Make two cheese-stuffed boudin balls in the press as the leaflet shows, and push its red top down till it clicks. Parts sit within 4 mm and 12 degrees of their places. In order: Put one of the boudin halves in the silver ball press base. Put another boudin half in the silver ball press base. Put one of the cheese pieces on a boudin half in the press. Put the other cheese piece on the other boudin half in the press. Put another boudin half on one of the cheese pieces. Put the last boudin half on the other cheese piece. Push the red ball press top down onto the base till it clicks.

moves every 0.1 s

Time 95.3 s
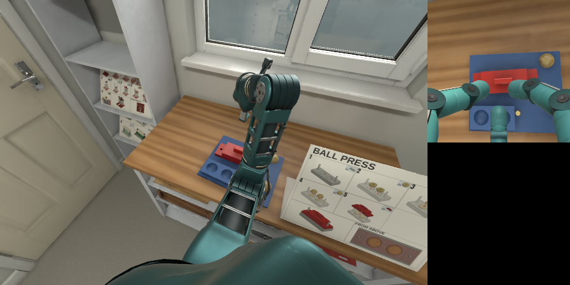C549 R530591364515586549551536422024t500480652i518510653m482510653e521611303 E455549

R500520492497505505500
R499531489495507507500
R499539487494509508500
R500543485493510509500
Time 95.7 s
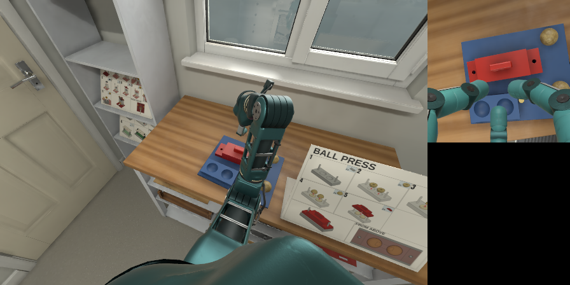C549 R529607358510591541538534414024t500479652i518510653m482510653e519619297 E455549

R501544484492511510500
R501545485491510510500
R500546486490509509500
R500546486490509509500
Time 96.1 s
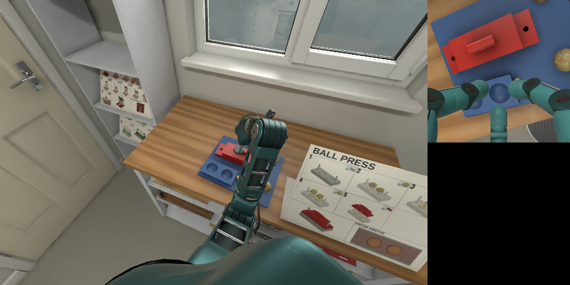C549 R529627351501596526519526405024t500479652i518510653m482510653e516630288 E455549

R500545486490508509500
R501546487489507508500
R501546488490507508500
R501545490492506507500
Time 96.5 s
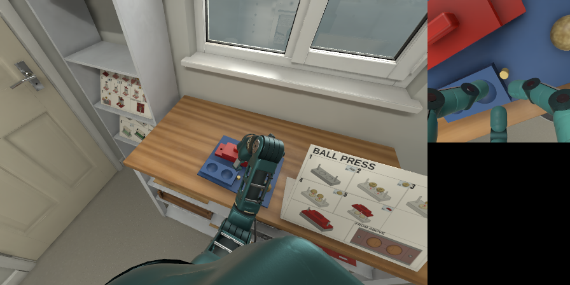C549 R529647345491599512506512401024t500479652i518510653m482510653e513637279 E455549

R501542493493504504500
R501533496496502502500
R500522498498501501500
R500511499
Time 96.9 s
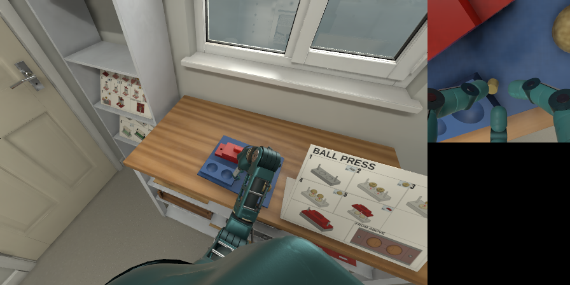C549 R530660343487599506503506400024t500479652i518510653m482510653e511640274 E455549

hold
hold
hold
hold
R499505501
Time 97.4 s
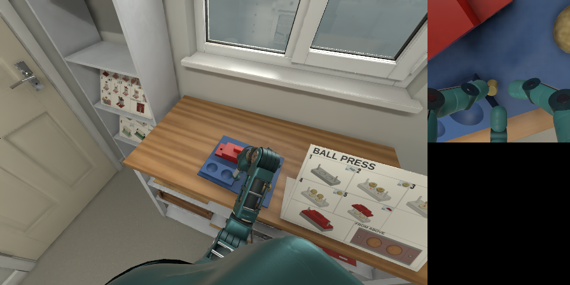C549 R530660344488599506503507400024t500479652i518510653m482510653e511640274 E455549

R498511502
R498513502
R499511501
R500506500
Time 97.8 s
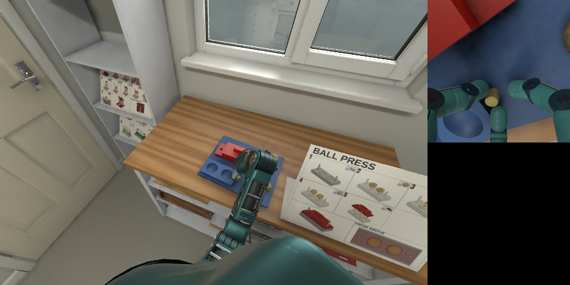C549 R529666344488599506503507400024t500479652i518510653m483510653e509641272 E455549

hold
hold
R500500500t500503500i497498500m503498500
Rt500505500i495497500m505497500
Rt500505500
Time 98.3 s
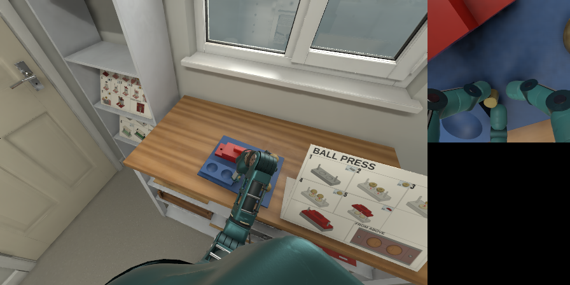C549 R529666344488599506503507400018t500482653i515508653m485509653e509642272 E455549

Ri498499499m502499499
Rt500503498i496497497m505497497
hold
Rt500504499i496498499m506497498
